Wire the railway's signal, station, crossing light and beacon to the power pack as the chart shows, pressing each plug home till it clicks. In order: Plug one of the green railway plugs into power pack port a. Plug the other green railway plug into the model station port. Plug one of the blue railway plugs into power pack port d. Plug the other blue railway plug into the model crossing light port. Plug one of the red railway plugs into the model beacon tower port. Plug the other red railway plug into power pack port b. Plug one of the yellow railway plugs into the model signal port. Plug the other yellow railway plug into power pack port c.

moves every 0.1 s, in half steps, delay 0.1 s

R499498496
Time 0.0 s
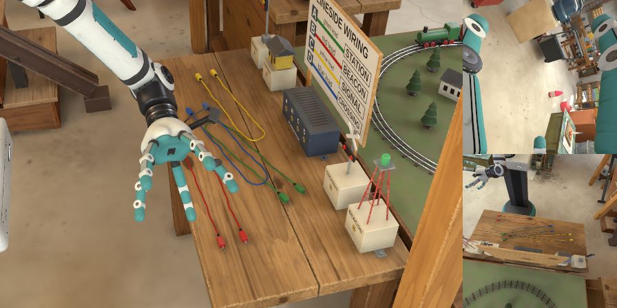C541 R483671417530529409408485465158t500410647i585472647m553573647r447573647l415472647e408573444

B501503500
B503512500
B507523500
R497498507 B511534500
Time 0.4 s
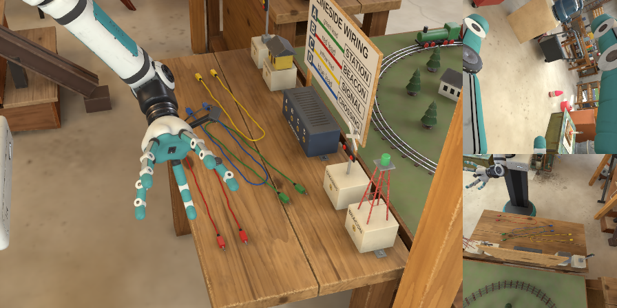C541 R483671421530530409408485465158t500410647i585472647m553573647r447573647l415472647e408573449

B513543501
B515551501
B517557501
B518561501
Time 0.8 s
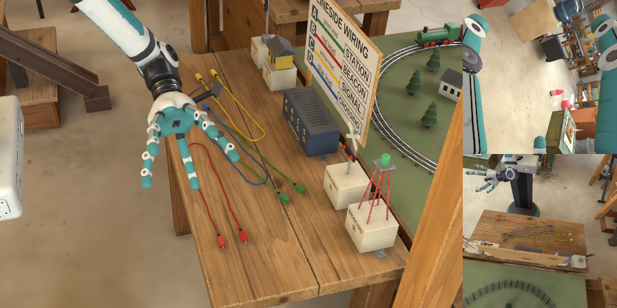C541 R484671445530529409408485465158t500410647i585472647m553573647r447573647l415472647e408573472

B519562501
B518561501
B517558500
B516552500
